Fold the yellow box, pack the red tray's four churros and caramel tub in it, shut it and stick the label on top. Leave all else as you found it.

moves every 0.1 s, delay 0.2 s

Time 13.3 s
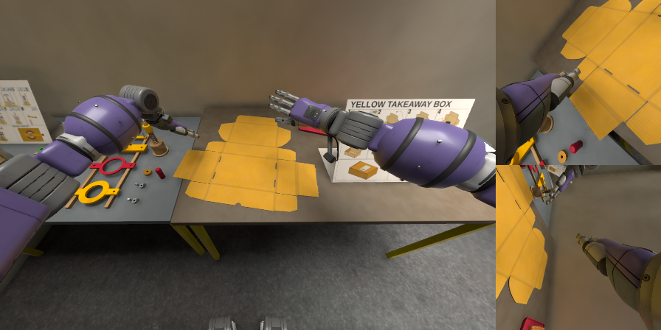C549 R546586367515572568422466553030t556604575i527644597m504654602r482644597e609551269 L436610364489595471464469412030t556396575i527357597m504347602r483355597e412556286 E499550

R503530475469530516500e492505509
R500520476474528512500e491504509
R497514476476525509500e491503509
R496510477479523507500e490503509
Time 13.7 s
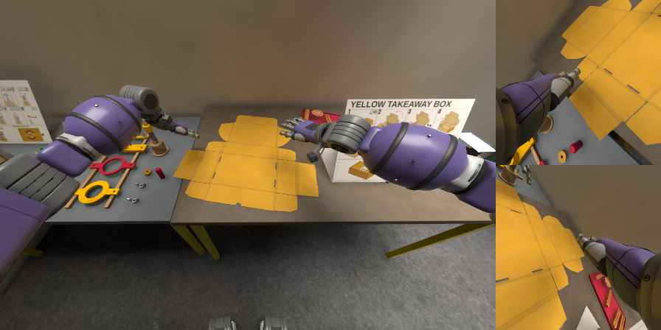C549 R548603354509598518467486593030t556604575i527644597m504654602r482644597e606553272 L436610364489595471464469412030t556396575i527357597m504347602r483355597e411556286 E499550

R496507480482519504500e491502509
R496505481484517502500
R497503483487514501500
R498500486489511501500
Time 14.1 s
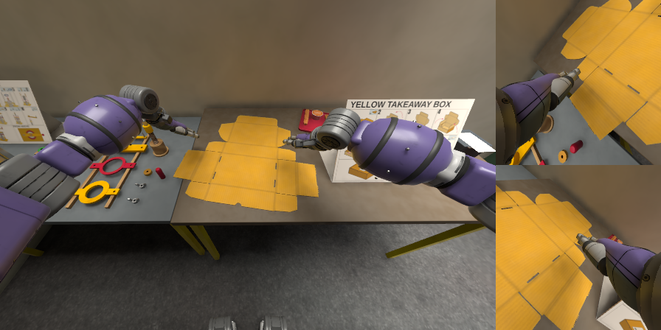C549 R546607343500599486499514599030t556604575i527644597m504654602r483644597e602555276 L436610364489595471464469412030t556396575i527357597m504347602r483355597e412557287 E499550

R498500488491509501500
R498500491494507500500
R499500495497504499500
R499500498
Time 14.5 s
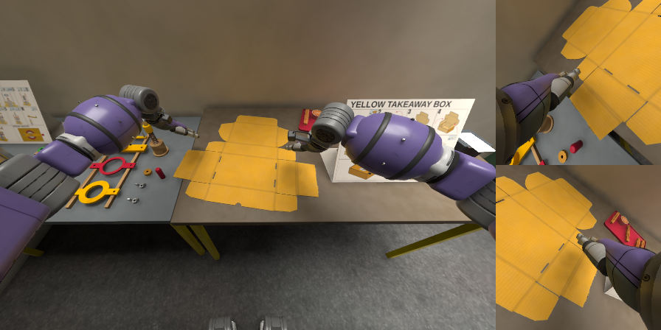C549 R544607337495596472515529595030t556604575i527644597m504654602r483644597e601555277 L436610364489595471464469412030t556396575i527357597m504347602r483355597e412557287 E499550

R500500499499500500500
hold
hold
R516513507500494500500 L500522499500500501500
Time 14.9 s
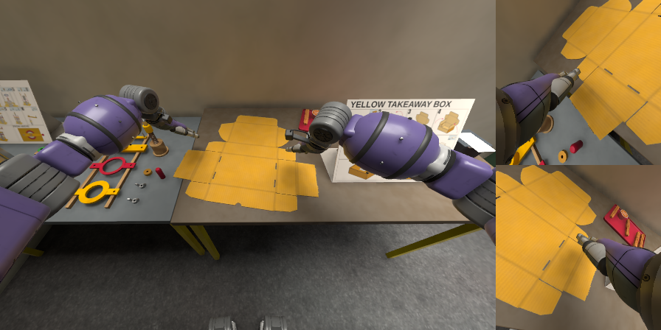C549 R544607336495595469517531594030t556604575i527644597m504654602r483644597e600555278 L436610364489595471464469412030t556396575i527357597m504347602r483355597e412557287 E499550

R533527514500488500500 L500541499
R541533516500486500500 L501538500
R539531515501487500500 L501524501
R524525509501492500500 L500518500
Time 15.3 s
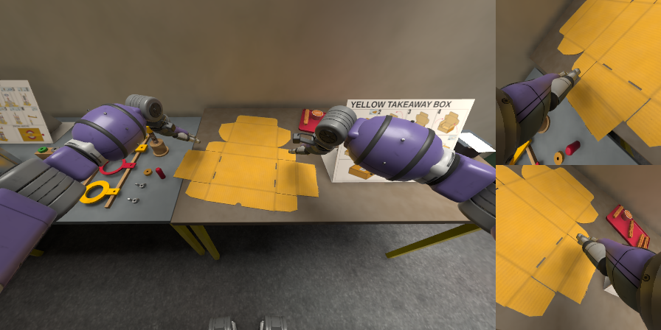C549 R553615339498595469506531595030t556604575i527644597m504654602r483644597e603556274 L436621364488595471465469412030t556396575i527357597m504347602r483355597e415561286 E499550

R508520502 L500515500
R500517500 L499510500
R499516500
R500509500
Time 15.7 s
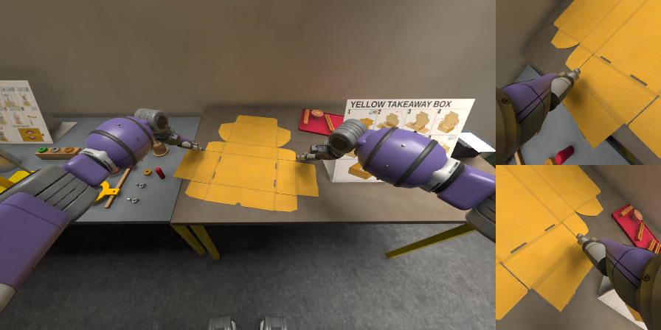C549 R562625342501595469497531595030t556604575i527644597m504654602r483644597e603559272 L436628364488595471464469412030t556396575i527357597m504347602r483355597e417563286 E499550

R501504500 Lm501500500
hold
Rm500499501
R500501498 L500500497
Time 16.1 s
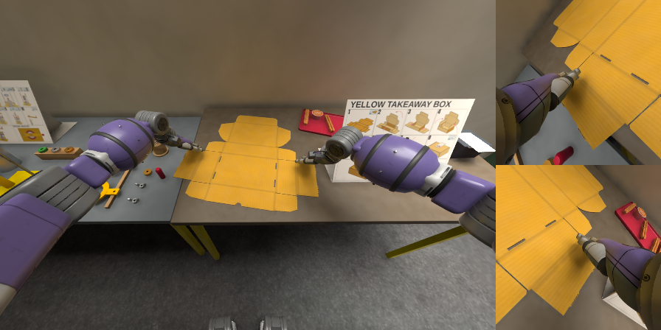C549 R562628343501595470497530595030t556604575i527644597m505654601r483644597e603560272 L436628364488595472464469412030t556396575i527357597m504346602r483355597e417563286 E499550

R500501488499499500500 L500501484500499500500
R500501478499498500500e513495488 L499501471499498500500
R500500475499498500500m500497503e513494487 L499501466499498500500
R502500478499497500500m500497504e512495487 L500501466499498500500m500502502
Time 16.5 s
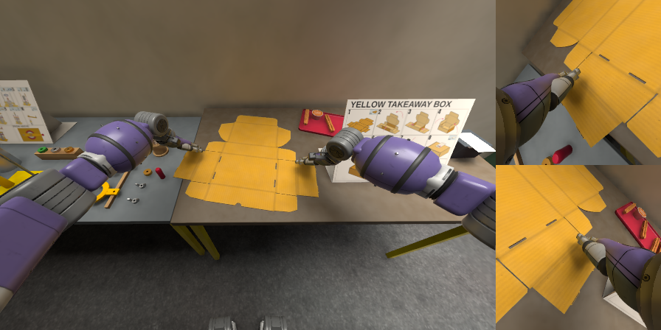C549 R562629339502595470496530595031t556604575i527644597m504655599r483644597e606559269 L436629360488595472465470411031t556396575i527357597m504345600r483355597e410565280 E499550

R503501479499497500500m500497504e511495487 L501501466499497500500m500502503
R503502478499497500500 L502501464499497500500m500502503
R503500477499497501500m500496505 L502500462499497500500
R503500476499496501500 L502500461499496500500m501504504e478495475
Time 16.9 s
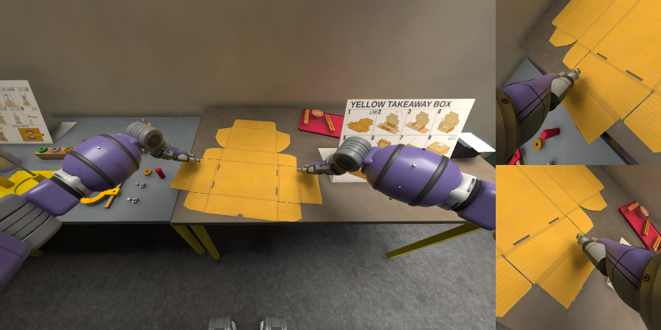C549 R563629329503595470492530595031t556604575i527644597m504655600r483644597e611557263 L436629345489595472469470410031t556396575i527357597m504345600r483355597e400567269 E499550

R503501475499496500500 L502501460499496500500e479492475
R503501475499497500500 L502501460499497500500
R503501477499497500500m500495505 L501501462499497500500
R503501478499497500500 L502501463499497500500m500502502
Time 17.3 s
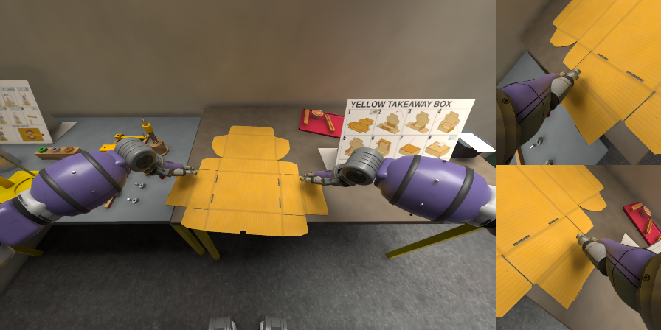C549 R564629319504595470487530594030t556604575i527644597m504655601r483644597e615554256 L437629328491595471474470408030t556396575i527357597m504346602r483355597e390564258 E499550

R502501479499497500500m501496504 L502500467498497499500
R502501481499497500500m501496504 L502500469498497499500
R502501484 L502501474499498500500
R501501486498498500500 L502501478499498500500
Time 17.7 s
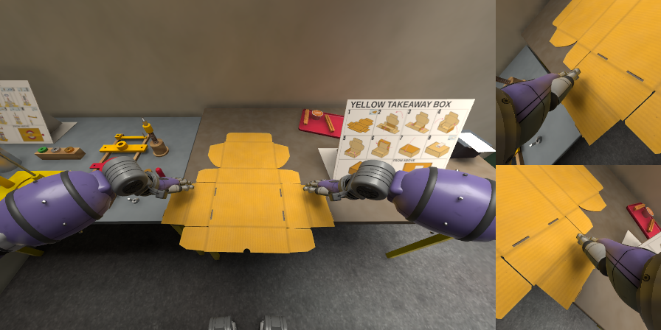C549 R565629310505596471482529594030t556604575i527644597m504653602r483644597e619551251 L438629313493595471478470407030t556396575i527357597m504346601r483355597e385561249 E499550

R501501492m501496505 L501501487499499500500
Lm501503503
hold
Lm501503504
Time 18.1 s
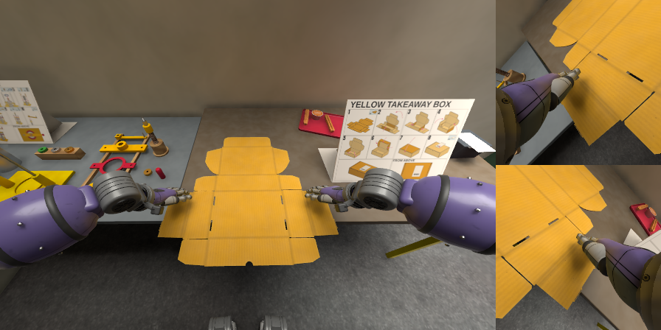C549 R565629306506595470480530593030t556604575i527644597m504654601r483644597e620550249 L438629305493595471480470407030t556396575i527357597m504346601r483355597e383559246 E499550

R500499499 L500499500m500504504
R498488499500499500500 L500491500m500503504
R495478498501497501500m501495505 L499482501
R487484495505493503500m500500499 L498474508503503498500m500499500
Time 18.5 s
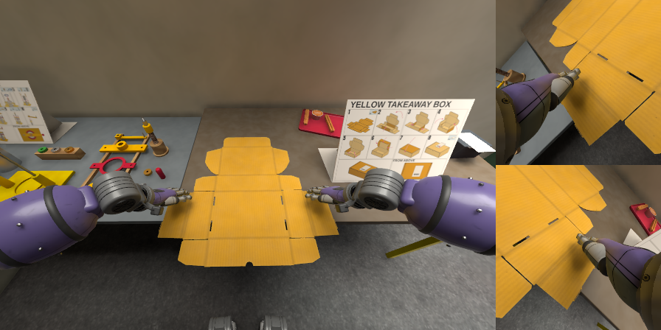C549 R565628305506595470480530593030t556604575i527644597m504653603r483644597e620549248 L438628305493595470480469407029t556396575i527357597m504348603r483355597e383558246 E499550

R479500492509490505500m499503496 L496475515506506495500m500498498
R474508489511487507500m499504496 L494489523509508493500m500498497
R474510489511487507500 L493503529511509491500
R474510489511487507500m500501499 L493511531512511490500
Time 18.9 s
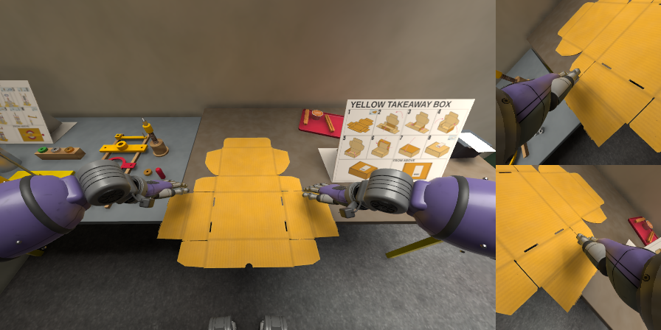C549 R558624303504598480468520593029t556604575i527644597m505651604r483644597e621548245 L437619310496597476473476407029t556396575i527357597m504348604r483355597e380553245 E499550

R474510489511487507500 L492512532512511490500
R475510489511487507500 L493512531512511490500
R475510489511487507500 L492512531513511490500
R475510489510487507500 L492512531513510491500
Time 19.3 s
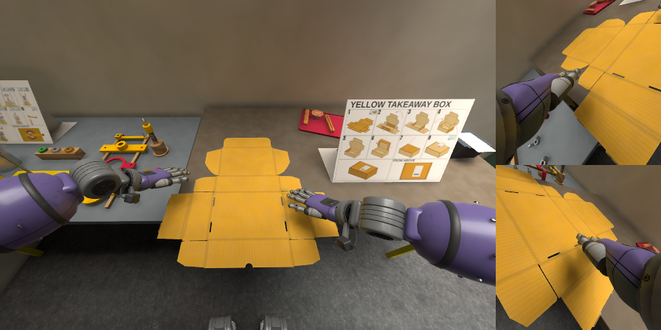C549 R548628300497600495451503587030t556604575i527644597m504653602r483644597e621551243 L435622322507599491458494409030t556396575i527357597m504347602r483355597e381555245 E499550

R475511489511487507500 L491512532513510491500
R476512491511488506500e494517497 L492512531512510491500
R477515491511488507500 L492514531513510491500
R485522495509492507500 L495518529511509493500
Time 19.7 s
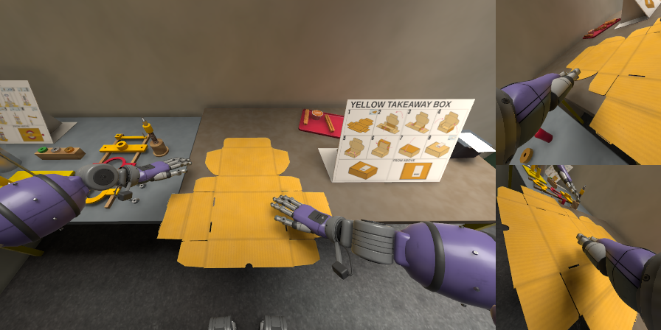C549 R535633295485598512434481572030t556604575i527644597m504653602r483644597e619559241 L432628339523597508444520419030t556396575i527357597m504347602r483355597e387565250 E499550

R492529498507496507500 L499524527508507495500
R498526501505499505500 L503529522505503498500
R499520501504500503500 L505530515502501500500
R498514502505501502500 L503519507
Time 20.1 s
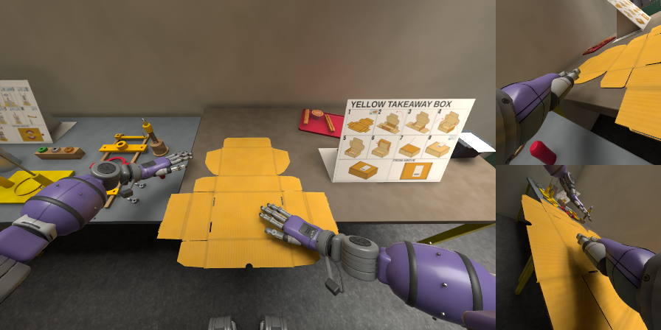C549 R529642293474594522429466562030t556604575i527644597m504653602r483644597e614570234 L431636351535592518439537430030t556396575i527357597m504347602r483355597e402577261 E499550

R499511503507501501500r500501500 L500507503
R501510503510500500500r500501500
R501509504511500499500t499500500m500498503r500499502 L500500500
R501508505512501499500t499500501
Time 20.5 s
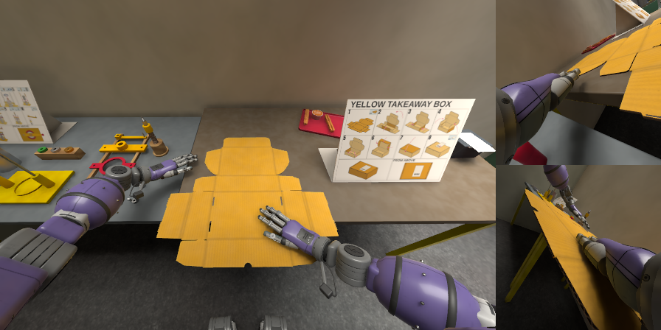C549 R528647295471590532431457558031t555604574i527645595m504655600r482646596e607579223 L432643354535592519438537431030t556396575i527357597m504347602r483355597e407579265 E499550

R502508506512501498500t499500501m500497504
R502508507512501498500t499500502i500497503r500498502
R502507507512501498500t500499502
R501507508512501498500t501499502i500496504
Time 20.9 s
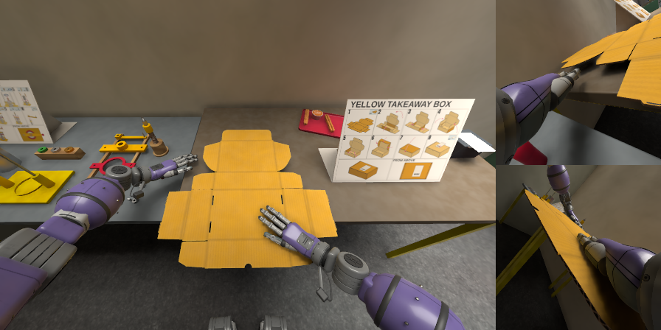C549 R528648298470583548431447549031t555605573i527646594m504655600r482646596e596587210 L432643354534592519438537431030t556396575i527357597m504347602r483355597e407579264 E499550

R501506508511501498500m501496504r500497503
R501505506507501498500
Rt502498502i500496504m501495505r500497503
Ri500496505
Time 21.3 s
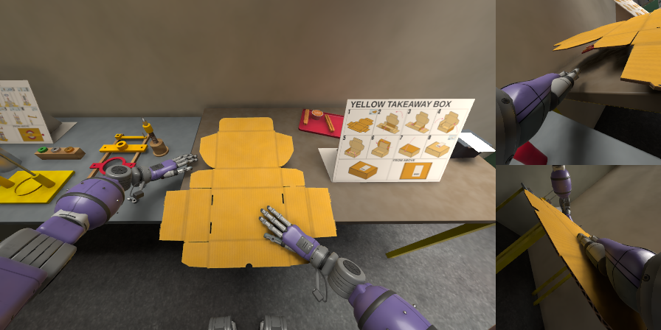C549 R529649300470573561432439539030t555605574i527645595m504655600r482646596e586593204 L432643354534592519438537431030t556396575i527357597m504347602r483355597e407579264 E499550

Rt501498502m501495506r500497503
Ri500497504r500497504 L502500501
Ri500496505m500495506 L510500505
L520501508
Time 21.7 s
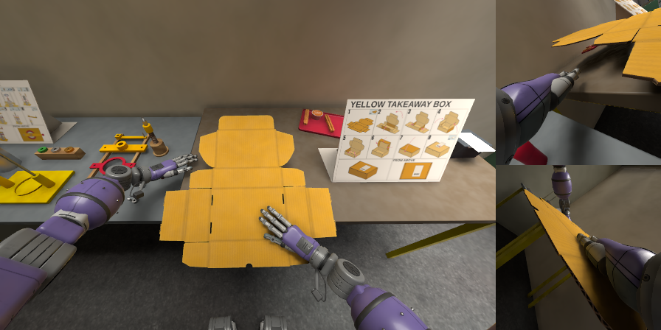C549 R529649300469572562432438538030t555604574i527644596m505654601r482645597e585593204 L433643354534592519438537431030t556396575i527357597m504347602r483355597e407579264 E499550

Rt500499502i499496505 L524500510e507500507
L524500510e506500507
Rr499498502 L524500509e508501507
Rt501499502i499496505 L525500508e509502506
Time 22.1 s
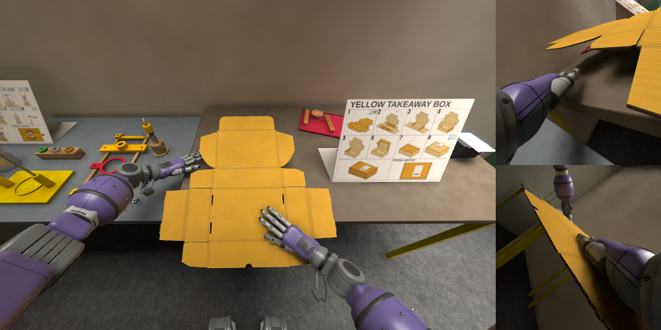C549 R528649300469572562432438538030t555604574i527644597m504653602r483644598e585593204 L442643358534592519438537431030t556396575i527357597m504347602r483355597e410579267 E499550

L523498509e509501507
Ri500495505r500499501 L523499508500501500500e509501508
Rt502498501i500493507 L523498507500503500500
R501505504497501497500t502498501i500493506 L521498507500503500500
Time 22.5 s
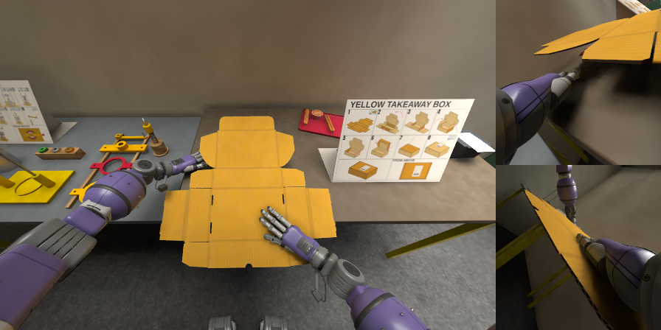C549 R528649300469572563432438538029t555604575i526644597m504653602r482644598e585593204 L452643361534592518438537431030t556396575i527357597m504347602r483355597e414580270 E499550

R501505501492501497500t501499501i500497503 L516497506500502500500
R501505498486502497500t500499502i500496503 L511496505500502500500
R501506497483502497500r500499501 L510495505500503499500
R501506497482501497500t501499502r500499501 L509496504
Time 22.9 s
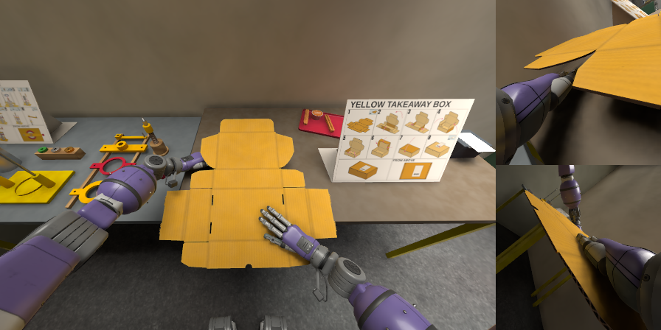C549 R528649299469577555432442544030t556604574i527644596m504654602r482645598e592590207 L460641363535592517435537434030t556396575i527357597m504347602r483355597e417580274 E499550

R501505495481501496500i500497504 L506498503500501500500
R501505494481501495500t500499501i500495506r500497503
R502505494481501494500m501493508r500496504
R503503494482500492500i500495506m501492509r501496505
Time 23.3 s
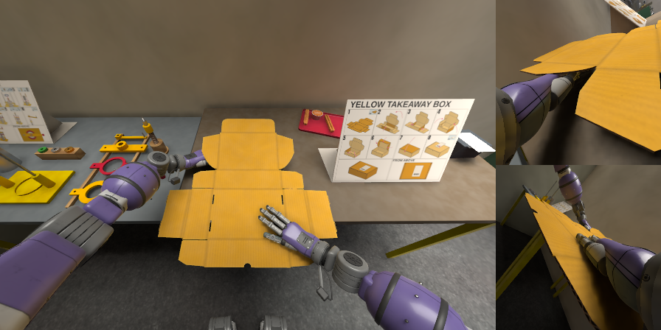C549 R528648296469588537432452556032t556604575i526645594m504656599r482647594e605581220 L462640364536592516434537435030t556396575i527357597m504347602r483355597e419579275 E499550

R505501494483500488500m501491510r501495507
R507501494484500485500t500501499i500494507r501494507
R508505495488500487500i500493508m502489512
R506509496r501493508e501488524
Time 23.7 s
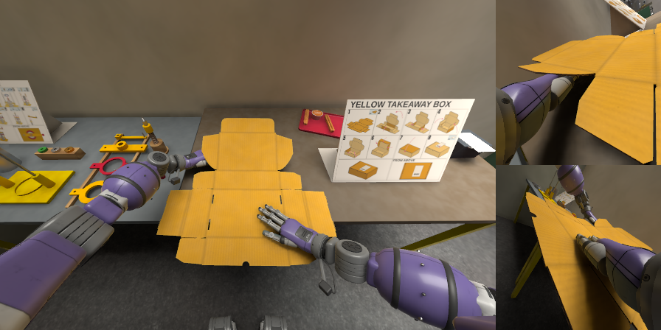C549 R528645294477595521429469563033t556603575i527646594m504657597r482648594e613569239 L462640364536592516434537435030t555396575i527357597m504347602r483355597e419579275 E499550

Ri500492509m501488513e499495516 Lt500499499
Rm501487514r500494508
Ri500491510r500493509 L502498501500501500500
Rm501487514r500492509 L512492502499507501500t500500499
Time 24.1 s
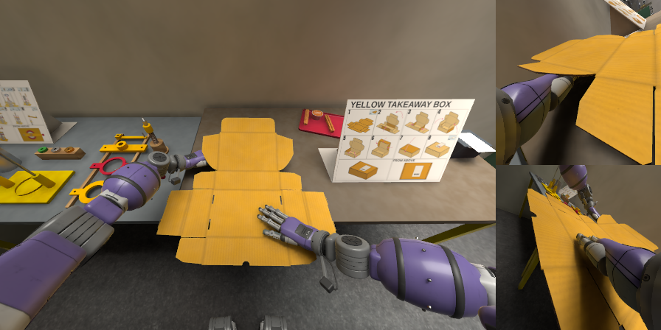C549 R529644294480596519427473563032t556604575i527646594m504657597r482648594e614566242 L462640364536592516434538435029t556396574i527357597m504347602r483355597e419579275 E499550

Ri500490511m501486515r500491510 L522485502499514501500t501500500
Rm502486515 L517478497500514503500
Ri500490511m502485515r501492508 L506472491502511505500
Rm502484516 L499469486503510506500
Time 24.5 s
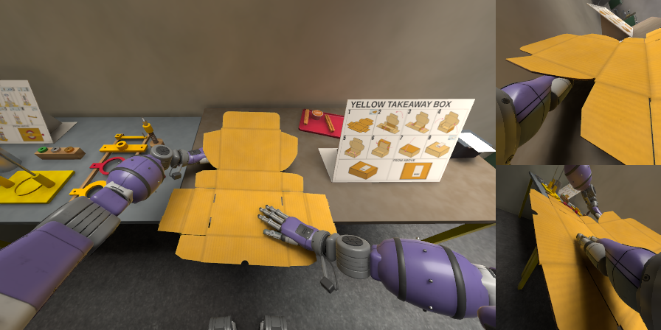C549 R529644294479596519428472563031t556604575i527645595m504656599r482646596e614566241 L468634363537592510424536446029t555396574i527357597m504347602r483355597e421576279 E499550

L499472483503511505500e475486494
Ri500492508m502484515 L500474481503513505500
L501476479503514505500
Ri499492508m501484515 L504481476502515504500
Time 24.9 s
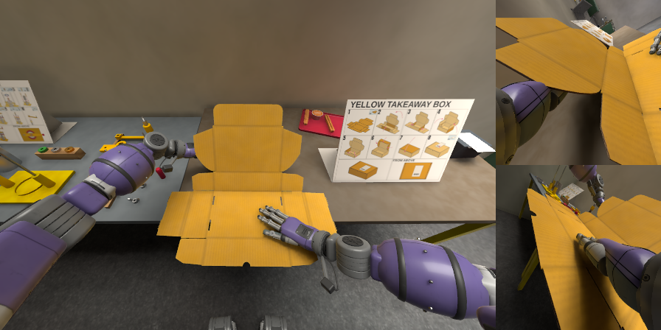C549 R529644294479596519427472563030t556604575i527644597m505654601r483645598e615566242 L468622357531595510414532462029t556396574i527357597m504347602r483355597e411571277 E499550

Ri499491509 L508485474499516503500
Rm501484515 L510492474495514502500
Rm501484516r499494507 L510496473493512502500
Ri498491508 L510499471491509503500
